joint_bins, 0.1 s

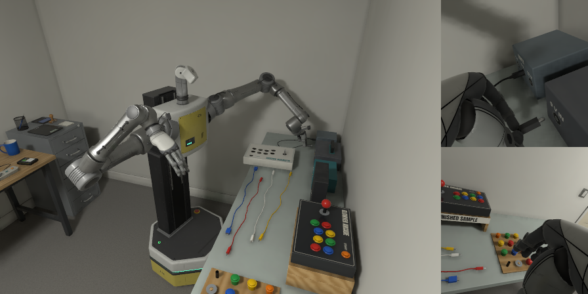R joints 4 84 49 131 -92 101 -121, 381 -380 334, 18 18 -97, 94 -33 12, 104, tips 9 -10 133, 25 112 135, 7 113 135, -11 113 131. L joints 87 88 -113 94 -119 71 -32, 548 622 47, 34 10 -94, 28 -96 0, 0, tips 18 -42 123, 19 -60 124, 7 -48 70, -11 -46 62. Torso joints 643. Base. Camera 1081 -1024 904, -53 71 -47, 80 60 -1

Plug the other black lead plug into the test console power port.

128 128 128 128 128 128 128 255 128 128 128 128 128 128 128 128 128 128 128 128 126 125 129 124 131 127 129 1 128 128 128 128 128 128 128 128 128 128 128 128 128 128 128 128
